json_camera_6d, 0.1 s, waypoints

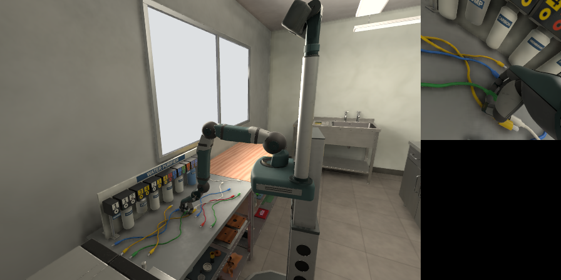R -158 477 1273, -7 99 9, -82 -11 56, 2, tips 18 34 105, 18 58 107, 6 43 69. Base. Camera 768, -4 -97 -25
{"arm": {"position": [-0.158, 0.477, 1.273], "rotation": [-0.563, 0.040, -0.826, -0.824, -0.110, 0.556], "gripper": 0.002, "thumb": [0.018, 0.034, 0.105], "index": [0.018, 0.058, 0.107], "middle": [0.006, 0.043, 0.069]}, "base": [0.000, 0.000, 0.000]}

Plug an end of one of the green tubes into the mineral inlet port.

{"arm": {"position": [-0.158, 0.478, 1.273], "rotation": [-0.540, 0.066, -0.839, -0.840, -0.107, 0.532], "gripper": 0.000, "thumb": [0.018, 0.038, 0.104], "index": [0.019, 0.053, 0.105], "middle": [0.006, 0.043, 0.067]}, "base": [0.000, 0.000, 0.000]}
